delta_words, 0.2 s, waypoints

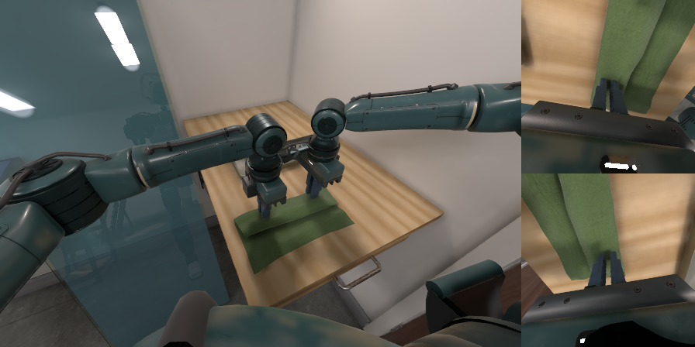R 136 393 367, 1 100 0, -42 1 91, 10. L 9 396 309, 0 100 0, 41 0 -91, 8. Base. Head -16 42. Camera 1251, 0 67 74, 100 0 0

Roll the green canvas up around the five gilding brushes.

R right 3 down 1 near 5 tipaway 0 open 1 L right 3 near 6 tipaway 0 open 2 B500500500
